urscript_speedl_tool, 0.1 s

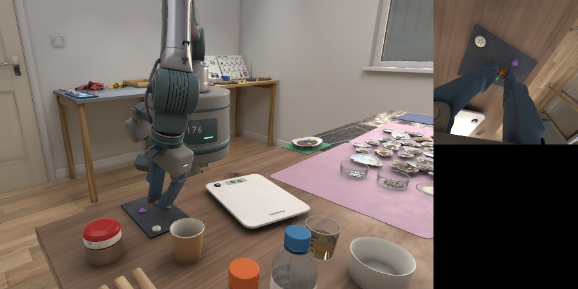R -133 304 566, -24 95 20, -74 -31 60, 16. Base. Camera 346, 0 31 95, 100 0 0

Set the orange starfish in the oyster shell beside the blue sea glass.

speedl(in_tool([-0.155, 0.005, -0.056, -0.02, 0.01, -0.08]), a=5)
rq_move(217)
set_base([0.000, 0.000, 0.00])
